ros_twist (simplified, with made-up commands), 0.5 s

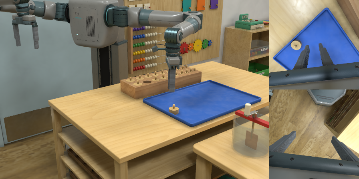R 511 -109 1017, 0 0 -100, 0 100 0, 128. L 381 699 862, -1 -2 -100, -85 -53 1, 34. Base. Camera 1788 1304 1432, -81 -47 -35, -49 87 -1

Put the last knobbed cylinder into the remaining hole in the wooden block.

right_twist: {linear: {x: 0.001, y: 0.000, z: 0.000}, angular: {x: 0.00, y: 0.00, z: 0.00}}
right_gripper: {position: 0.128}
left_twist: {linear: {x: 0.109, y: 0.071, z: -0.049}, angular: {x: 0.00, y: 0.00, z: 0.00}}
left_gripper: {position: 0.034}
cmd_vel: {linear: {x: 0.000, y: 0.000}, angular: {z: 0.000}}
